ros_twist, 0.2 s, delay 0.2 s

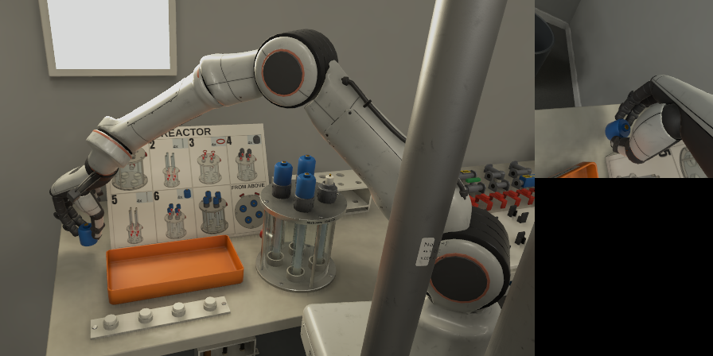R 523 626 71, 17 -10 -98, 54 84 1, 29, tips 21 40 176, 34 91 178, 9 91 177, -14 59 81, -31 59 73. Base. Camera -405 374 642, 89 -16 -42, -15 -99 7

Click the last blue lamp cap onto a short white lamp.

twist: {linear: {x: -0.014, y: -0.097, z: 0.189}, angular: {x: 0.00, y: 0.04, z: -0.46}}
gripper: {position: 0.014}
thumb: {thumb_x: 0.000, thumb_y: 0.020, thumb_z: -0.010}
index: {index_x: 0.000, index_y: -0.010, index_z: -0.005}
middle: {middle_x: 0.002, middle_y: -0.010, middle_z: -0.005}
ring: {ring_x: -0.004, ring_y: 0.007, ring_z: -0.003}
little: {little_x: 0.000, little_y: 0.000, little_z: 0.000}
cmd_vel: {linear: {x: 0.000, y: 0.000}, angular: {z: 0.00}}
